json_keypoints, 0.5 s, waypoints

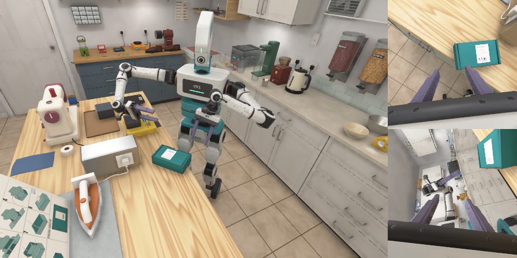R 413 -161 225, -3 100 1, -37 0 -93, 70. L 461 147 182, 30 -17 -94, 0 -98 18, 70. Base. Camera 1253 421 874, -75 -29 -59, -39 92 4
{"right": {"points": [417.2, -280.7, 224.4, 430.2, -160.6, 267.3, 396.6, -160.9, 183.7]}, "left": {"points": [424.1, 167.2, 294.5, 460.4, 102.9, 189.9, 460.7, 191.1, 174.1]}, "base": [0.0, 0.0, 0.000]}

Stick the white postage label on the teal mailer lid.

{"done": true}
